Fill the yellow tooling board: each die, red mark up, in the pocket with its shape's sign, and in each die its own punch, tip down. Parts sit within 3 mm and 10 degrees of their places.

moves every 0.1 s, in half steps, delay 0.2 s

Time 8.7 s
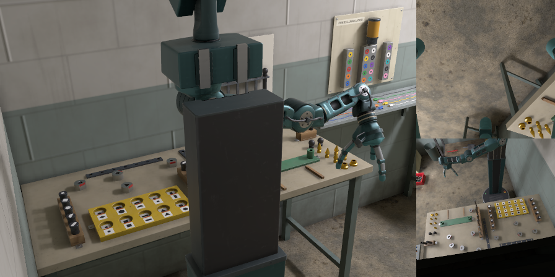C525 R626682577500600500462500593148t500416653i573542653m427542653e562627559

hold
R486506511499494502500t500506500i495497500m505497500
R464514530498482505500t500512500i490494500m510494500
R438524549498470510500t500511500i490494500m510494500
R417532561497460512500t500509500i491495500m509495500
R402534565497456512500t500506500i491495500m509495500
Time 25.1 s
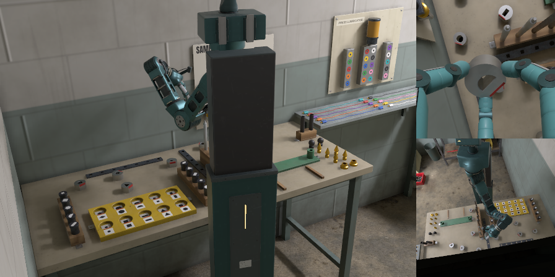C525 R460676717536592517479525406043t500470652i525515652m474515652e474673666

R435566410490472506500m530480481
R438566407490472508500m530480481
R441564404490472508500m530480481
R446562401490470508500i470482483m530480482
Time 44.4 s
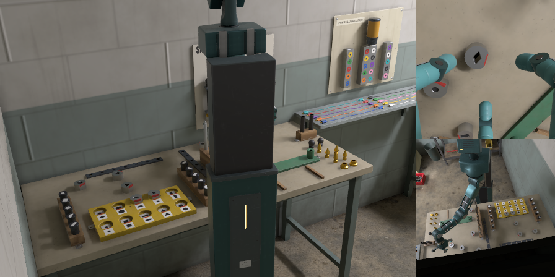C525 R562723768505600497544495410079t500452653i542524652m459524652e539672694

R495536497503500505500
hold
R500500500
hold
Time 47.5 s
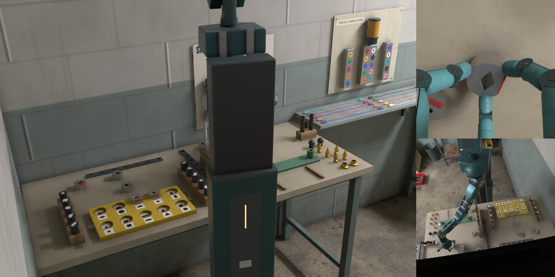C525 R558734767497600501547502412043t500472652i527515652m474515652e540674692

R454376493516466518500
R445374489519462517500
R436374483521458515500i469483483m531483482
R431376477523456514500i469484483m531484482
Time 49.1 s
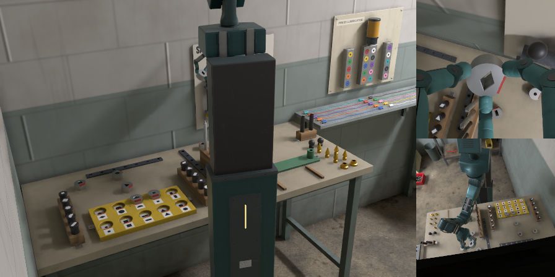C525 R478641750449581530584538539043t500472652i527515652m474515652e522661708

R358454468530456503500i468485483m532485483
R357466464532456506500i468485483m532485483
R356480457534458506500i468485483m532485483
R357496451535458508500i468485483m532485483
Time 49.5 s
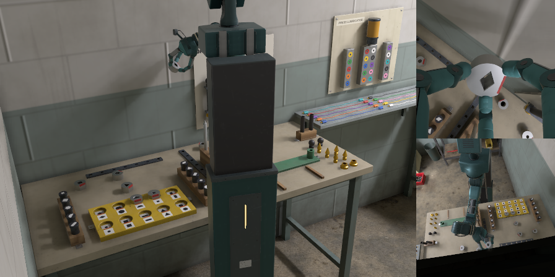C525 R450633744439574529567528568043t500472652i527515652m474515652e502655711

R361514446539458509500i468485483m532485483
R366530441541458510500i468485483m532485483
R373546437542458512500i468485483m532485483
R382560433544456513500i468486483m532485483
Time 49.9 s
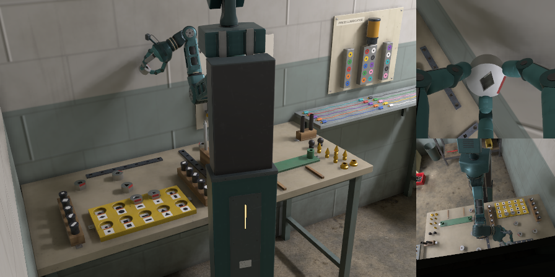C525 R415636731424560527537505593043t500472652i527515652m474515652e482658703

R392570427549456512500i468486483m532485483
R400578420551456510500i468486483m533486483
R409588415552454508500i468486483m533486483
R421592411552450506500i468486483m533486483
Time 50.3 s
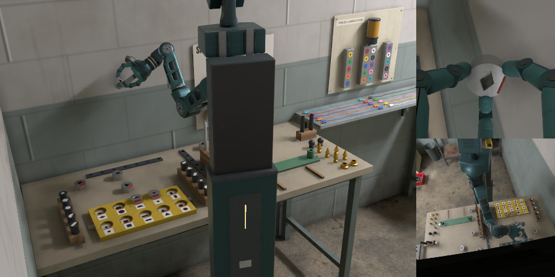C525 R391652714412545518505471596043t500472652i527515652m474515652e472668688

R431594409554448505500i468486483m533486483
R440596406557444503500i468486483m533486483
R452598400558442499500i468486483m533486483
R461596398558438497500i468486483m533486483
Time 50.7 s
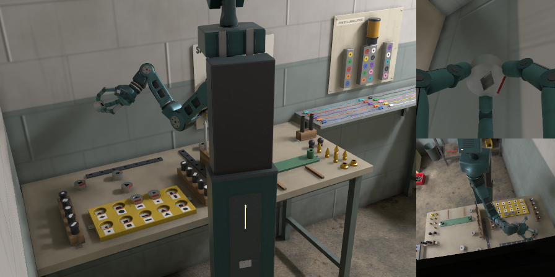C525 R377670695408538501475439575043t500472652i527515652m474515652e467676674

R469592398559434494500i467486483m533486482
R477586398558432491500i467486483m533486482
R487580398554432488500i467486483m533486482
R495572402553432486500i467486483m533486482
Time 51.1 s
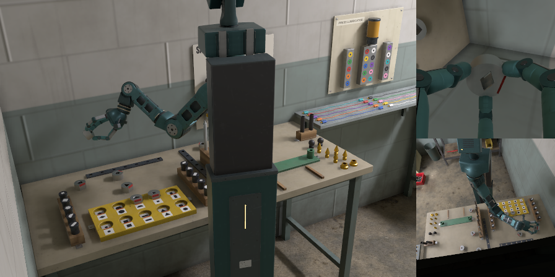C525 R370691672416548475447418523043t500472652i527515652m474515652e462677663

R502564406553432484500i467486483m533486482
R508560407551432483500i467486483m533486482
R514558409549432483500i467486483m533486482
R517552413548432481500i467486483m533486482
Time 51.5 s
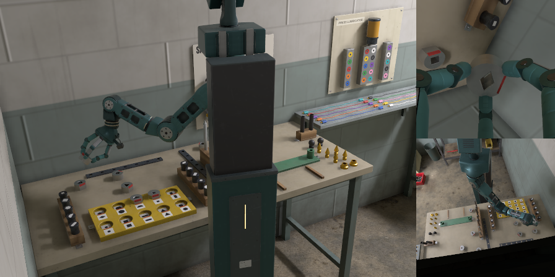C525 R370708651440570460442428461043t500472652i527515652m474515652e455675651

R522548417548432481500i467486483m533486482
R526546418547434483500i467486483m533486482
R527544420545434482500i467486483m533486482
R530540427545436482500i467486483m533486482
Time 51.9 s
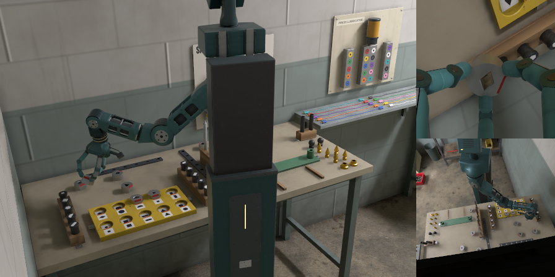C525 R376721630476592469471463412043t500472652i527515652m474515652e450672637

R531542431543438482500i467487483m533486482
R529540439539444485500i467487482m533486482
R525536455529456489500i467487482m533486482
R519528472520470493500i467487483m533486482
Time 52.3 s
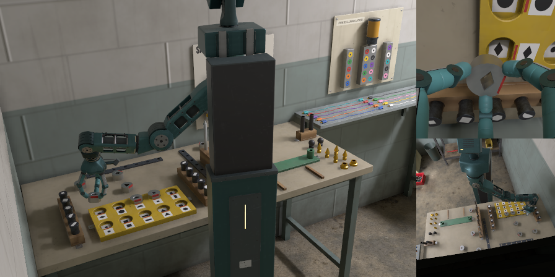C525 R383731616498600494512494401043t500472652i527515652m474515652e450669621

R509512488509486498500i467487483m534486482
Ri467487482m534486482
R500498502i466487482m534486482
Ri466487482m534486482
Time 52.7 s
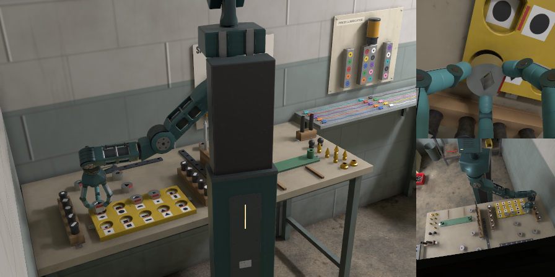C525 R385734614500600500522500402043t500472652i527515652m474515652e451669617

Ri466487482m534486482
R500498500i466487483m534486482
R500502500i466487483m534487482
R500504500500502500500i466487483m534487482
R500508500t500524489i466487483m534487482
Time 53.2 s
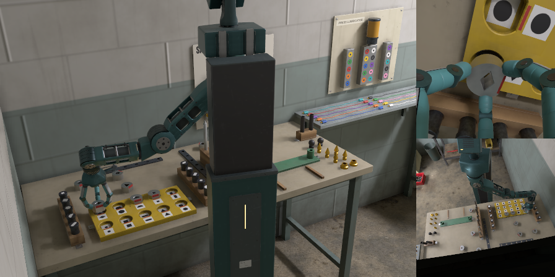C525 R385734614500600500521500402043t500472652i527515652m474515652e451669617

R500512500i466487483m534487482
R500514500i466487483m534487482
R500512500i466487483m534487482
R500508500i466487482m534487482
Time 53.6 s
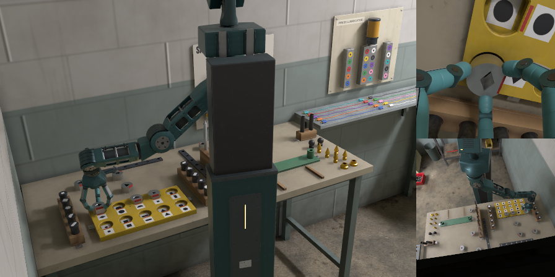C525 R385737614500600500521500402043t500472652i527516652m474515651e450668617

Ri466487482m534487482
Ri466487482m534487482
Ri466487482m534487482
R500500500t500515494i478491491m522491491
